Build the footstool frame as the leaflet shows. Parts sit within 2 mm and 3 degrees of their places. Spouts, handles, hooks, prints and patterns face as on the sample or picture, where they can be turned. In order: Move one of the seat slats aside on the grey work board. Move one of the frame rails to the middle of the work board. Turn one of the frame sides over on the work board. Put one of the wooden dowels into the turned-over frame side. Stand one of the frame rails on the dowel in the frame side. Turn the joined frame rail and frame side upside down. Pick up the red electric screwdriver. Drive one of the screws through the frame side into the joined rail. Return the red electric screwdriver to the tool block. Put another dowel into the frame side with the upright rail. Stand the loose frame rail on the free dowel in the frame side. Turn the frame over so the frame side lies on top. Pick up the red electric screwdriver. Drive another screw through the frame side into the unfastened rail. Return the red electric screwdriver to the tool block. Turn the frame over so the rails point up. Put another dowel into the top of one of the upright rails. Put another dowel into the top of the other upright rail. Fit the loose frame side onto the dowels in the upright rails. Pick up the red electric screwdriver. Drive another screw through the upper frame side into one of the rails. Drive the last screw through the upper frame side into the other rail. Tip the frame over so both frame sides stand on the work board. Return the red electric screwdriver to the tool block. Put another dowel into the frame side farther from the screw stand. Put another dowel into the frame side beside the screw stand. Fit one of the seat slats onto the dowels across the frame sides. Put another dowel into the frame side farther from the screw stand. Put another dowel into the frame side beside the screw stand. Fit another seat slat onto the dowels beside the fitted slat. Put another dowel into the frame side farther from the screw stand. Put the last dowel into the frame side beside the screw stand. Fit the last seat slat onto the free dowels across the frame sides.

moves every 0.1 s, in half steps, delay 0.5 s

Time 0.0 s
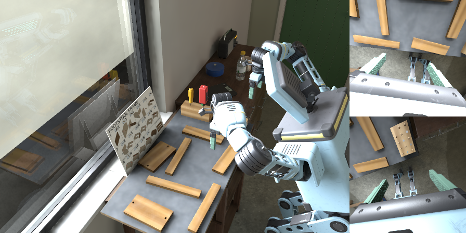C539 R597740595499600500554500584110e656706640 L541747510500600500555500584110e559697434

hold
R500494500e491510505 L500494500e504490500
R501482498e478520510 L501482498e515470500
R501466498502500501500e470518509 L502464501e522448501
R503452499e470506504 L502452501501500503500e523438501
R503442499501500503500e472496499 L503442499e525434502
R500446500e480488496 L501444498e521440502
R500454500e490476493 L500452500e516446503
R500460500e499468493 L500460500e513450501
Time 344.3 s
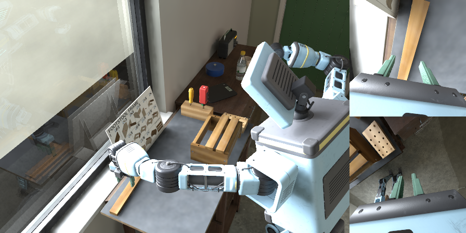C539 R620742610500600499572501570022e694704593 L431794489501600501592499460064e486722438

R458532510
R447540512
R434550517
R424560519
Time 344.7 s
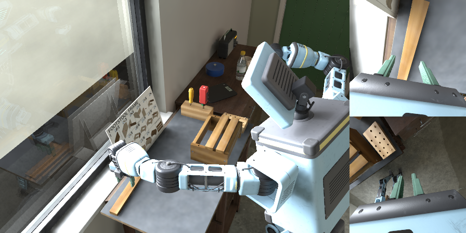C539 R618744610500600499572501570022e693704594 L431794489501600501592499460064e486722438

R420564519e423506517
R420564518e420508513
R420564518e417514510
R422566518
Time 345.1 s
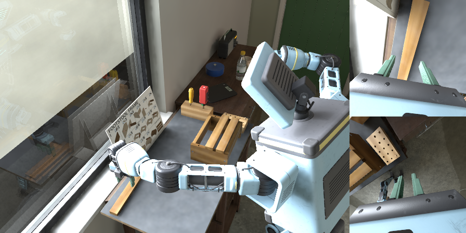C539 R607752612500600499572501570022e685704597 L431794489501600501592499460064e486722438

R421564520
R424568519
R427566518
R439562515
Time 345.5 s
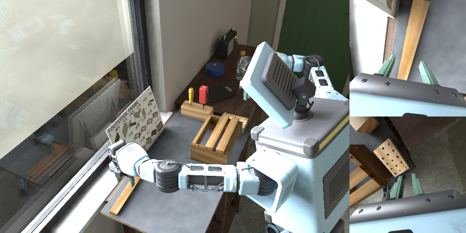C539 R590766616500600499572501570022e668705601 L431794489501600501592499460064e486722438

R454554510
R473540508
R488526503
R499512502502500501500e496498498
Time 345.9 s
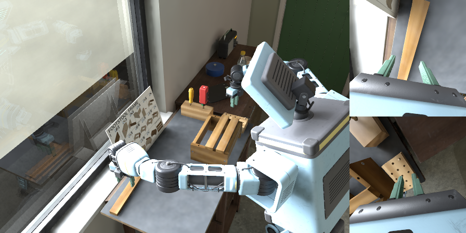C539 R573780620500600499572501570022e649711601 L430794489501600501592499460064e486722438

hold
hold
hold
hold
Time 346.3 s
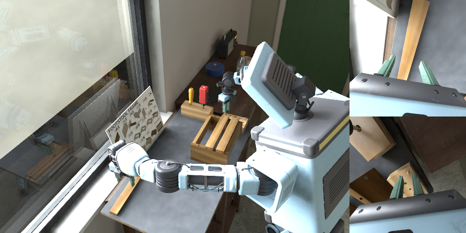C539 R565791622500600499572501569022e637719599 L430794489501600501592499460064e486722438

hold
hold
hold
R499508502
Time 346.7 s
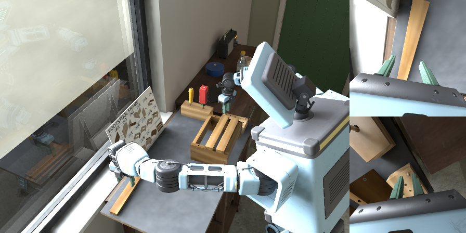C539 R565792622500600500572500570022e636719599 L431794489501600501592499460064e486722438

R499514506
R500520504
R501518503
R500516500
R500510500
R500506500
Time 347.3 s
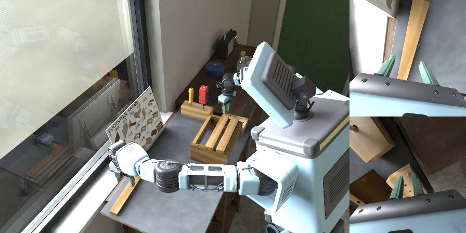C539 R565793623500600500572500570022e636719599 L431794489501600501592499460064e486722438

hold
hold
R500500500500500500478
hold
